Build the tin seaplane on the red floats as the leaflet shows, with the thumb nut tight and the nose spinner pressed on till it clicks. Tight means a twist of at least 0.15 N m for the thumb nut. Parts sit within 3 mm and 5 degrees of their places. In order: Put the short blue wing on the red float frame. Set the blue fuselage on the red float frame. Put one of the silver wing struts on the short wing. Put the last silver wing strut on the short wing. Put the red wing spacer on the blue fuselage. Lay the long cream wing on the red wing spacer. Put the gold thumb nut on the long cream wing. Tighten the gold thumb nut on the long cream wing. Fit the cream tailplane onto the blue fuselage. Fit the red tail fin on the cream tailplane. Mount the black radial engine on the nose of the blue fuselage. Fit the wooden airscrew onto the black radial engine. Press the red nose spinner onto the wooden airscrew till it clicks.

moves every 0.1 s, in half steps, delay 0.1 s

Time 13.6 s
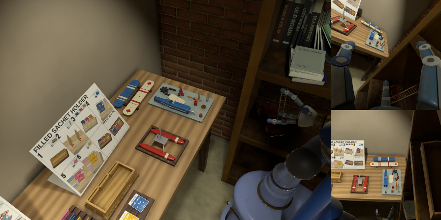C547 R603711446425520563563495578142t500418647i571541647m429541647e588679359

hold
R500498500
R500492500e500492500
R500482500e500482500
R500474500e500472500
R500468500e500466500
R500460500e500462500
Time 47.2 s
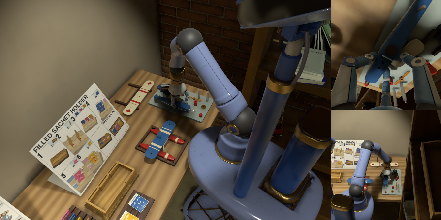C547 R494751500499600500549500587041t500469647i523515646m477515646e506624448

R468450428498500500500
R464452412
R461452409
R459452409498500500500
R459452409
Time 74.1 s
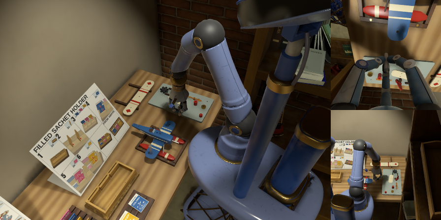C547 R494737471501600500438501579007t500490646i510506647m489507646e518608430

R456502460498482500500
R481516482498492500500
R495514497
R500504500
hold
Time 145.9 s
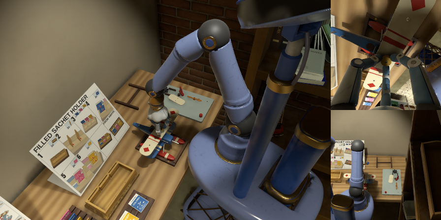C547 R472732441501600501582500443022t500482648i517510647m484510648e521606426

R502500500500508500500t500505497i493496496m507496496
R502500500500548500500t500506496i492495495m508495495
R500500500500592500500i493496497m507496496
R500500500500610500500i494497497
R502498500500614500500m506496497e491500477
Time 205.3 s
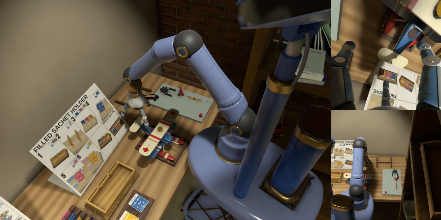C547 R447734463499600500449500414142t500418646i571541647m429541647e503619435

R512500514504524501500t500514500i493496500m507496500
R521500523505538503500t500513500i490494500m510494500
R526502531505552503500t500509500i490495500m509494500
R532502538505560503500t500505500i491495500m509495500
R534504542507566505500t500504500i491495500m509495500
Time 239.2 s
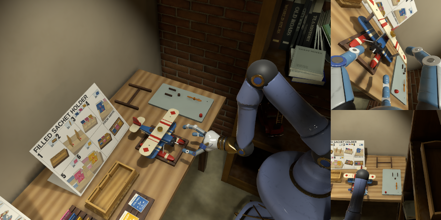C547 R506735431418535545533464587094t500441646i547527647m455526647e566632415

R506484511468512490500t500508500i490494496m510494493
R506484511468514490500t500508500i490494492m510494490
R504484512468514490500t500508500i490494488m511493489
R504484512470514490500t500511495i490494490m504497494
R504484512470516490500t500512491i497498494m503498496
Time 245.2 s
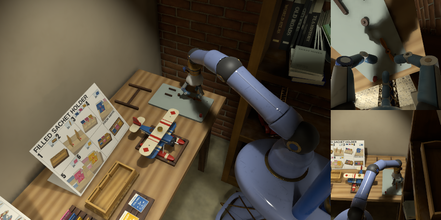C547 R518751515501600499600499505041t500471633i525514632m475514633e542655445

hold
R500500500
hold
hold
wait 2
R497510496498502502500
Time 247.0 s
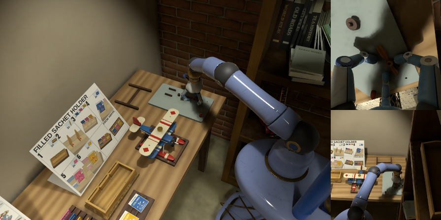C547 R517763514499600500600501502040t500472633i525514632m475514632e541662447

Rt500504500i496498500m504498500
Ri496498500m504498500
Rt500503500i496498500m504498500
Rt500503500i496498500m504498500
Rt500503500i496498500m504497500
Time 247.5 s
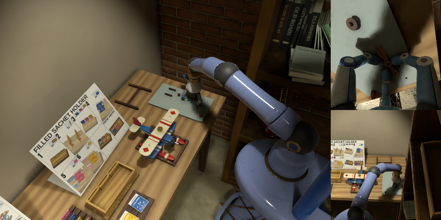C547 R517763514499600500600501502028t500478632i519511632m481511633e541662447

Rt500503500i496498500m504497500
Rt500504500i496498500m504497500
Rt500504500i496498500m504498500
Rt500504500i501500500m505498500
Rt500504500m505498500
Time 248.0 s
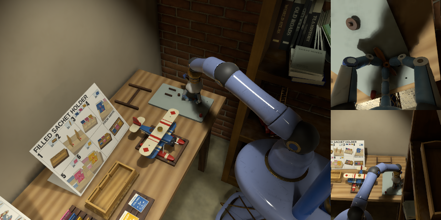C547 R517763514500600500600501502017t500483633i515508633m486507633e541662447

Rt500504500m505498500
Rt500505500m505498500
Rt500500499i498500499m502500499
Rt500501498i495498497m504499497
Rt500502497i493496496m505498496
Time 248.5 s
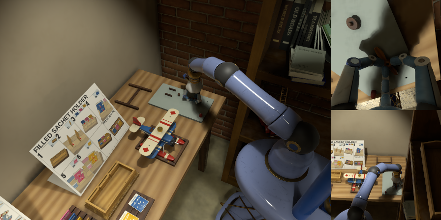C547 R517763514500600500600500502012t500487633i517509633m491505633e541662447

Rt500503498
Ri495497498m503499498
hold
hold
R500494500i496496498
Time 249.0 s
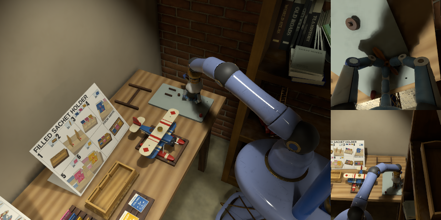C547 R517763514500600500600500502011t500487632i515509632m492504632e541662447

R500488500
R500484500
R500480500
R500474500
R499468496i495496497
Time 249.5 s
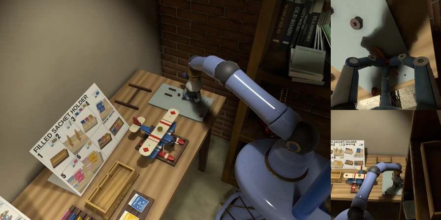C547 R517760514499600500600501502011t500487632i516509633m492504632e542660446

R492464483500496500500
R481464466500492500500
R471472452498490498500
R468482446498488498500
R474490457500488500500
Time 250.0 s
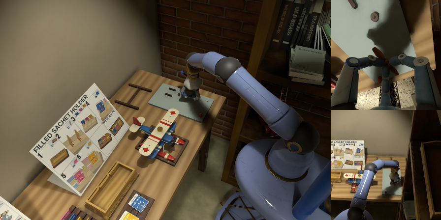C547 R513751507499600500600501507011t500487632i516508633m492504632e540651440

R484492470500492500500
R492496485
hold
Ri495496496m502499499
hold
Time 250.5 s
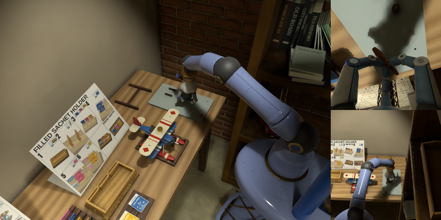C547 R509750500500600500599500513011t500487632i516508633m492504632e538647436

hold
B496500500
B484499500
B468499500
B458499501
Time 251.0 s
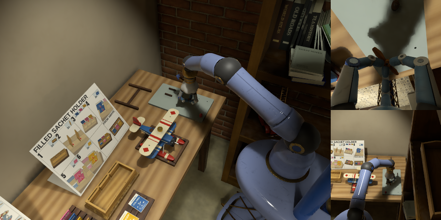C547 R511750499500600499599500513011t500487632i515508632m492504632e540648434

B455498501
B460498501
B472499500
B487499500
hold
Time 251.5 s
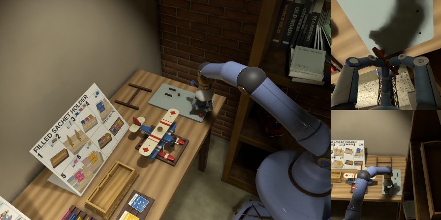C547 R528749484499600500599501513011t500487632i515508632m492504632e556647420

hold
hold
Rm502500500
hold
hold
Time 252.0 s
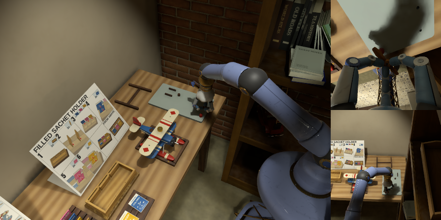C547 R528750484500600499599500513011t500487632i515508632m491504632e557648420

Rt500502499m501500499
Ri496497497
hold
hold
R500498498506496503500
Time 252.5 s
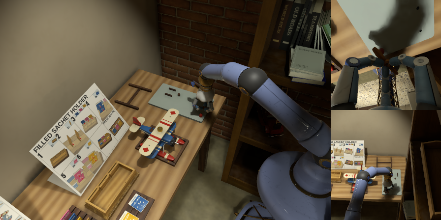C547 R528750484500600499599500513011t500487632i515509632m491504632e557648420

R499498492517492504500
R495498480525484507500
R489494467534478509500
R485492452538472511500
R482492440540466509500m502499499
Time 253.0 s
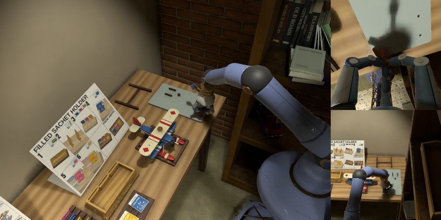C547 R526749481493598517597502525011t500487632i515509632m491505632e557638411

R478494430540462509500i495496497
R476494427540462511500i496497498m501500500
R475494423540460511500
R473498421540458511500
R471500421538458513500i496496497m502499499e492500485
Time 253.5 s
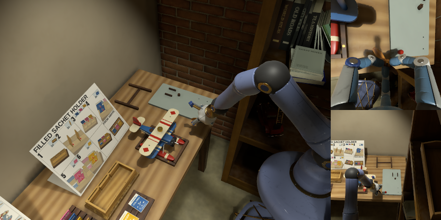C547 R520747462473584547582495557011t500487632i515509632m491504633e562625399

R469502424536458515500m503499498
R467504426536458515500i495495496
R468506430535460517500
R467508434533464522500i495496497
R466512442534466526500
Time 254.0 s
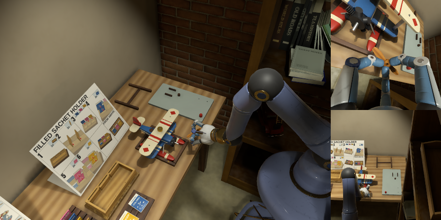C547 R511747441442559556556479580011t500487632i516508632m491504632e555630394

R465514450533470532500
R462514461533474536500e433612485
R462512475534480538500
R466512487532486540500
R476510499525492533500
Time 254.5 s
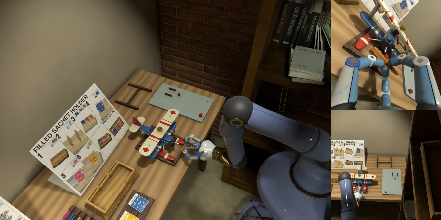C547 R500748428417521551542466584011t500487632i516508632m492504632e539655391

R485506506517496524500
R493504505508498515500
R497502505503498506500
hold
hold
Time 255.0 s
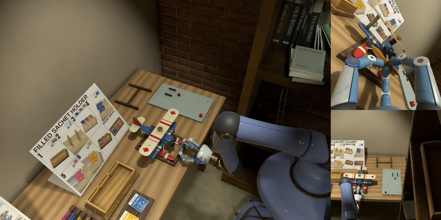C547 R496749428412498548545463581011t500487632i516508632m491504632e535671392

hold
Rt500503498m501500499
hold
hold
R496500503t500502499i497497498m501500500
R491502507502500500500
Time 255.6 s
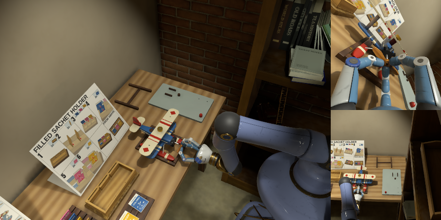C547 R496749429412498548545463581011t500487632i515508632m491504632e535671392

R491502507504500497500i496497498
R495500505
R496498503
R494498503
R494500503
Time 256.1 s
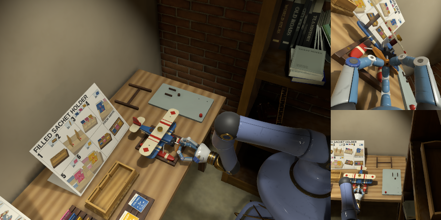C547 R494749430412499548545461580011t500487632i515508632m491504633e535671392

R494500503
R494500503
R494500503
R498500502
hold
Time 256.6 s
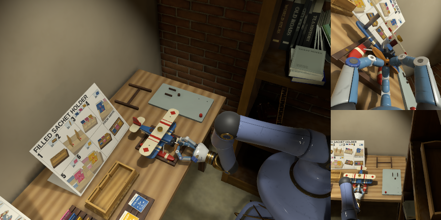C547 R492749431412499548545461580011t500487632i515508632m491504633e535670392

hold
hold
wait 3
R493500505498502500500
R483500510496504503500
R483500510
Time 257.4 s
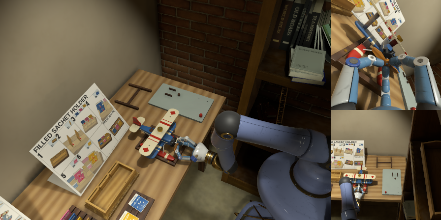C547 R491749432413498550546463580011t500487632i516508632m491504633e535670392

R489500508
hold
Ri497498498
Rt500501499i499499499m500500501
Rt500499500i501500500m499500500
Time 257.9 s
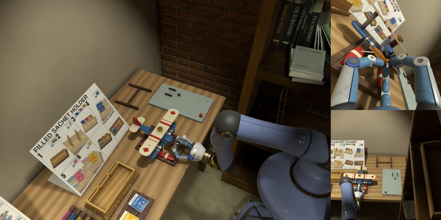C547 R489749432413498550547463580011t500486632i516508632m491504632e535670393

Rt500498500i501501500m498501500
Rt500498500i502501500
Rt500497500i502502500m497502500
Rt500494500i505503500m493504500
Rt500487501i511507501m487508501
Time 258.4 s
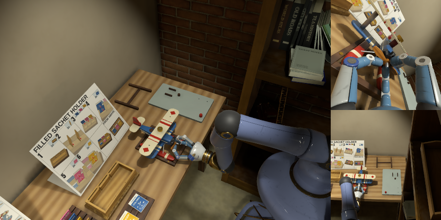C547 R489749433413498550547463580017t500483632i518510632m489505632e535670393

Rt500484502i513508501m487508501
Rt500488500i511507500
Rt500498500i502501500m496503500
Rt500503500i496498500
Rt500504500i494497500
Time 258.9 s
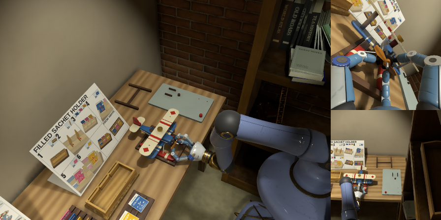C547 R489749433413498550547463580047t500469633i530517633m475514633e535670393

hold
hold
hold
R511500492
R524500487
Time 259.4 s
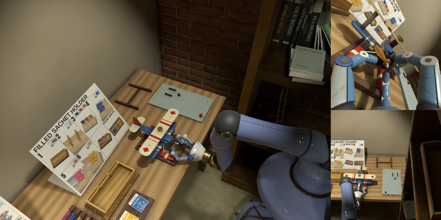C547 R490749432413499550547463580041t500472633i525514632m475514633e535670393

R536496481
R542492480e499502494
R539480491e501490496
R535468501e504476499
R525468509
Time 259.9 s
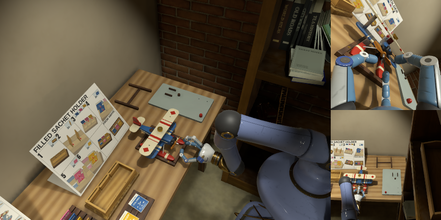C547 R500746429413499550546463580041t500472633i525514632m475514633e535669392

R515476508
R507486505
hold
hold
hold
Rt500498502i502501502m498501502
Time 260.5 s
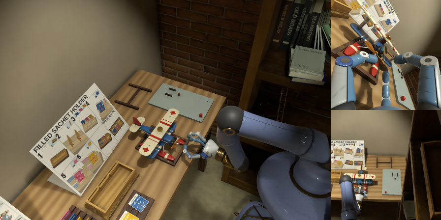C547 R503742430413498550547463580041t500471633i525514633m475514633e536665393

Rt500487510i512507510m489507510
Rt500468515i528516515m472516515
Rt500456511i537521512m463521511
Rt500465504i532518504m467519504
Rt500478498i520511498m480512498
Ri509505498
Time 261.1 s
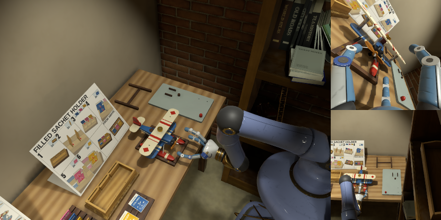C547 R503742430413498550547463580128t500427649i562536649m438536649e536665393

hold
hold
R505496507495502495500t500509500i494497500m505497500
R512492514492506489500t500514500i489494500m510494500
R520490526490510483500t500512500i490494500m510494500
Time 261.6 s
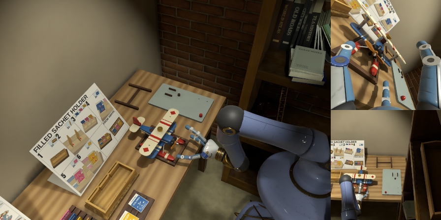C547 R503742431414501550546463580142t500420647i569540647m431540647e537663393

R523488533487514480500t500508500i491495500m510494500
R525488535485516478500t500505500i491494500m510494500
R525488537485514478500t500504500i491495500m510494500
R523490537485514480500t500505500i491495500m510494500
R519492538483514482500t500507500i490495500m510494500
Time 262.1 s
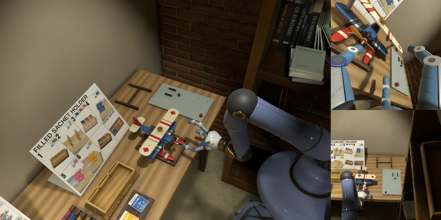C547 R510739441423524559550464579105t500437647i552530647m449529647e546643395

R517492538483514482500t500508500i490494500m510494500
R517492536484512484500t500508500i490494500m510494500
R515494534484510484500t500508500i490494500m510494500
R515494534484510484500t500508500i490494500m511494500
R515494534484510486500t500508500i489494500m511494500e530466498
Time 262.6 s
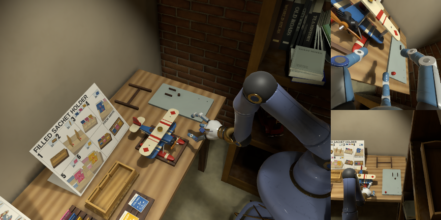C547 R515738450435543562554468578077t500448647i538522647m463521647e555631397

R513496535486510486500t500511500i489494500m511494500e526472498
R511498533486508486500t500512500i489494500m511494500e529474504
R511500533484508486500t500512500i490494500m505497500
R511500533484508486500t500513500i495497500m505497500
R508500531484506484500t500513500i496498500
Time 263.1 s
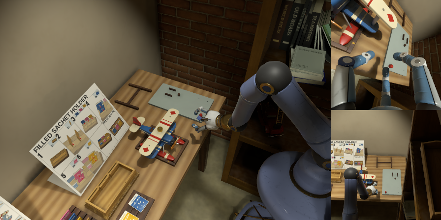C547 R519738459446559560556472578043t500464647i523513647m478513647e562624398

R508500529484506484500t500502499i496497498m504498499
R506500529484504486500t500506498i490494496m510494496
R506504529484504486500t500502499i499499499m502499499
R508504529482504484500t500508498i494497497m506496497
R506504527482502484500t500511496i490494494m510494494
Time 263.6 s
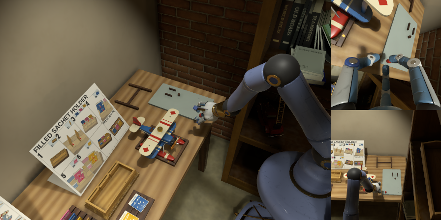C547 R521740468460576551557477579023t500476646i515508645m485509645e569621403

R506504529484502486500t500514495i485492492m515492492
R504508528484502484500t500495502i507504503m494504503
R504508526482500484500t500492504i513507506m488507506
R503508524482500484500
R503510524482500484500
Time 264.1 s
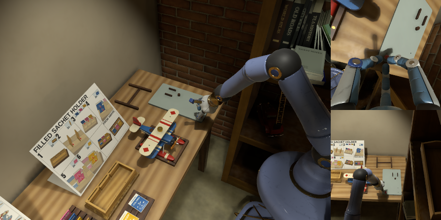C547 R523742475472588539555482582017t500480645i513507644m487508644e573623411

R501512522482498484500t500499501
R501512522482498484500m499501501
R501514520482498486500
R501516518482498486500
R500518516480496485500
